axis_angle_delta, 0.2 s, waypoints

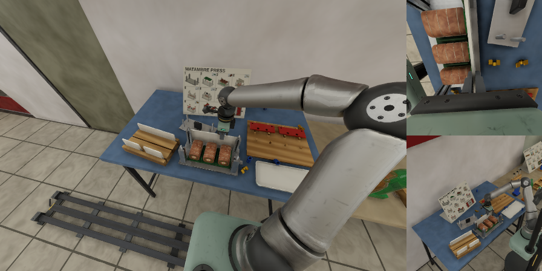R 450 168 936, 0 0 -100, 100 -1 0, 5. Base. Head 12 50. Camera 8 167 1449, 63 14 -76, 22 -98 0

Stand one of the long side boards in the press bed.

position: 0.0 0.0 -2.3; rotation: 0.74 -0.63 0.24 0.2; gripper: 0.0
base: 0.0 0.0 0.0
